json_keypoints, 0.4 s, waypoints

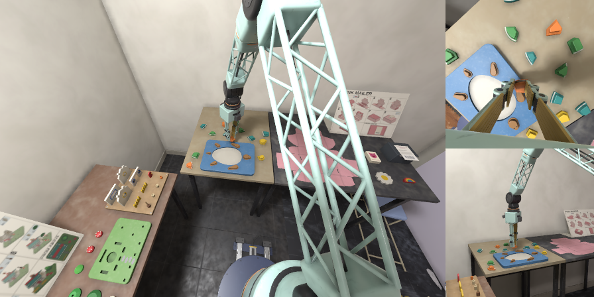R 807 268 840, 2 -1 -100, 70 -71 2, 31. Base. Camera 57 220 1582, 65 9 -76, 14 -99 0
{"arm": {"points": [804.1, 269.1, 959.6, 788.5, 286.8, 839.2, 824.5, 250.0, 840.1]}, "base": [0.0, 0.0, 0.000]}

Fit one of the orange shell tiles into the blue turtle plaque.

{"arm": {"points": [736.9, 327.9, 950.2, 727.9, 350.6, 830.1, 745.3, 304.3, 830.2]}}
